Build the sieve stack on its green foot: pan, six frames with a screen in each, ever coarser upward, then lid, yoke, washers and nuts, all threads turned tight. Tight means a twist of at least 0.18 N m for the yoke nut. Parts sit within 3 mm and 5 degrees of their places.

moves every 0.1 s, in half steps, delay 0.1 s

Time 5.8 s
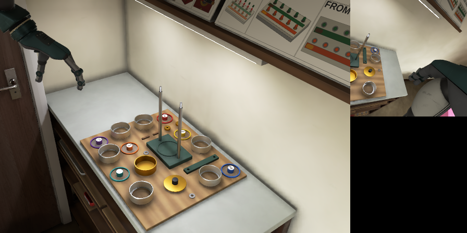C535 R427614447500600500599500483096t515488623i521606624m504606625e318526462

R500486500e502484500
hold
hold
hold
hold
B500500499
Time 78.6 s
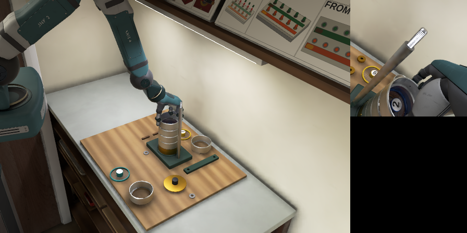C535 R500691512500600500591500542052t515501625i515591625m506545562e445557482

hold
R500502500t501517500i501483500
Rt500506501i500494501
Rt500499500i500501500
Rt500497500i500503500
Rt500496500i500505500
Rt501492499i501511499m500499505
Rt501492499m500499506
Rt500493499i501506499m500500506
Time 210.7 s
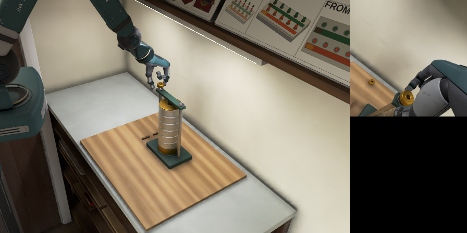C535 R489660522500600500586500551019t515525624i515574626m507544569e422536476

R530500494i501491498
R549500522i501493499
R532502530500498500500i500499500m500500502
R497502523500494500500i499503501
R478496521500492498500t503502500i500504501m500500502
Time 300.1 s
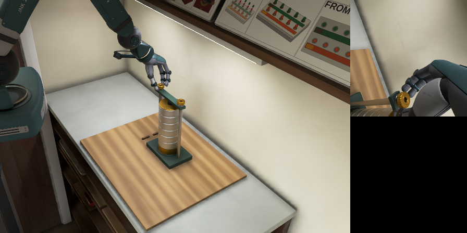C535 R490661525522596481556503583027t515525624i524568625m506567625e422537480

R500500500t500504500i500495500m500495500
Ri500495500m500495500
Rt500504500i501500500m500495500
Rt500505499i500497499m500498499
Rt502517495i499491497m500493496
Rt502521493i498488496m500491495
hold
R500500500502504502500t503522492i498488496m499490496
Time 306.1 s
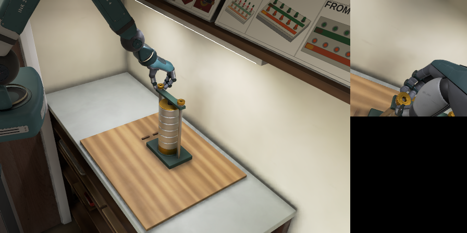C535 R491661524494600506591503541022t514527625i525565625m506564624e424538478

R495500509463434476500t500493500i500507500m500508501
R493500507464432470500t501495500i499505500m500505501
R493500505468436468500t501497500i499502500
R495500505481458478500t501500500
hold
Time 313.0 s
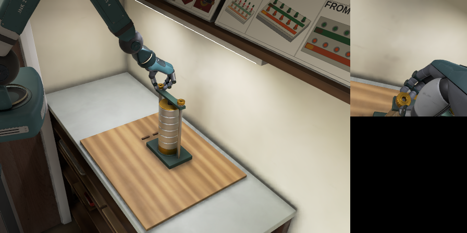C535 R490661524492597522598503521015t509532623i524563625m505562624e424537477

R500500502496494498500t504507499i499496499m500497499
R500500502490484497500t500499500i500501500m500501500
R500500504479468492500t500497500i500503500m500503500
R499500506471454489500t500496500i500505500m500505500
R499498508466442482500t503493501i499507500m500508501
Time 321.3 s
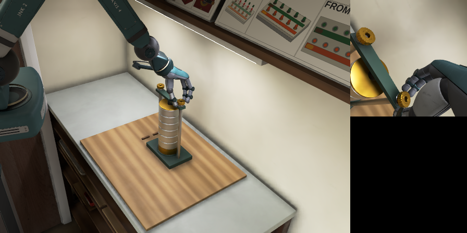C535 R509661499517596476574503567034t515522625i524571625m507571625e430539470

Ri500499500
Rt500506500i500494500m500495500
hold
Rt500506500i500494500m500494500
Rt500505500i500494500m500494500
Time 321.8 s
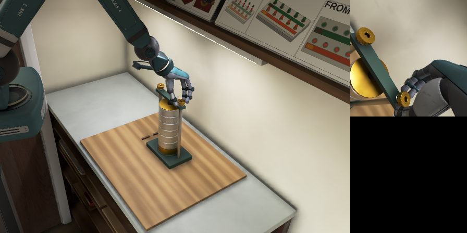C535 R509661499517596476574503567024t515528624i524567626m507566626e430539470

Rt500504500i500499500m500494500
Rt501505499i499496499m500497499
Rt502517495i498490497m499493496
Rt502522492i498487496m499490495
R500500500502502502500
R502498500513520510500t502521493i498486496m500489496
R504498498524542517500t503521493
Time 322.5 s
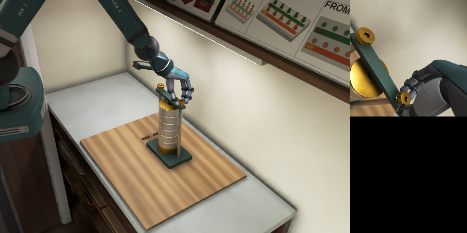C535 R509661499515596477576503565018t514530624i524565626m506563625e430539470

R505498495528550519500t504525491i497485495m500488495
R503498494530552517500t505527490m499487495
R503498494532552514500t506528489i497485495m499486494
R501498492533552510500t508530487i497485494m499485493
R501500490535552506500
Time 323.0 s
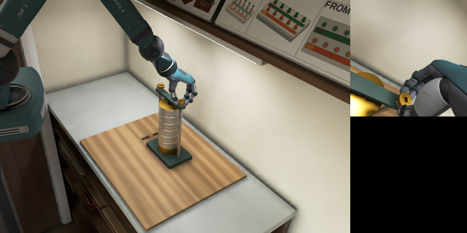C535 R509661499495600503597504525017t510531624i524562625m506563625e431540469

R501500490533548504500t512530488i497486495
R499500492521532504500
R500500496508512501500i497484494
hold
R500498502
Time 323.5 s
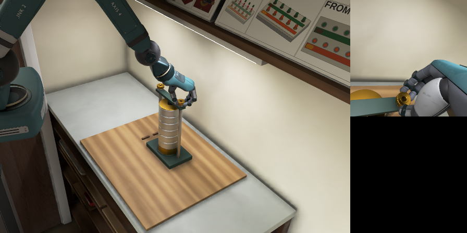C535 R509661498497597523600504498015t509532623i525563626m505561624e431539468

Rt510522492i497487495m500491496
Rt504508498i499496499m500497499
Rt500499500i500501500m500501500
Rt500497500i500503500m500503500
Rt500495500i500505500m500505500
Rt504486500i499514499m500515500
Rt505486501i499511500m501515501
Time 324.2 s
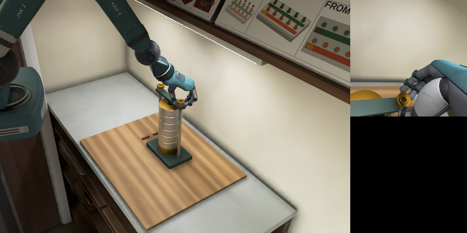C535 R509661498497597523600504498024t509527623i525568626m505566624e431539468

R500500498t505491501i499507500m501508501
Rt503498500i499501500
Rt502501500
R500498500m500499500
R496478498
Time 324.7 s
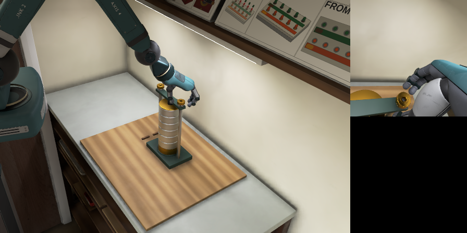C535 R509661498497597523600504498044t515517624i524577625m506577626e430539468

R487458495498498500500
R460452487496494498500
R433456478492488497500
R414464472489484495500
R406474471488482497500
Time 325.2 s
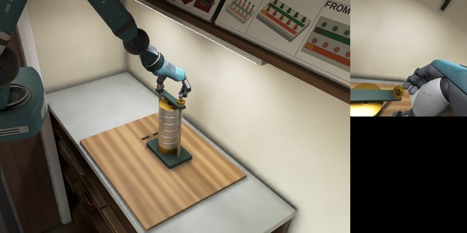C535 R496650493498598518600501505044t515517624i524577625m506577625e415530463

R418482474490486499500
R441490481492490499500
R469496490496494500500
hold
hold
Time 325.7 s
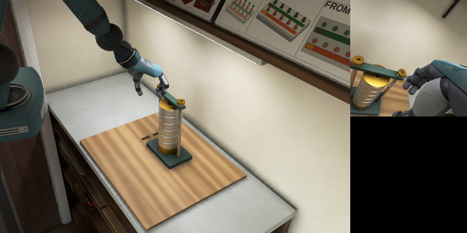C535 R483647489498599512599501513044t515517624i524577625m506577625e403526460

hold
hold
hold
hold
hold
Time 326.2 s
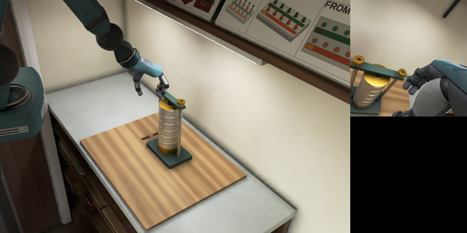C535 R483647489497599512599501513044t515517624i524577625m506577625e403526460

hold
hold
hold
hold
hold
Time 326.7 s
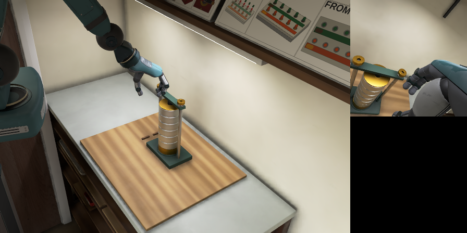C535 R483647489497599512599501513044t515517624i524577625m506577625e403526460

done
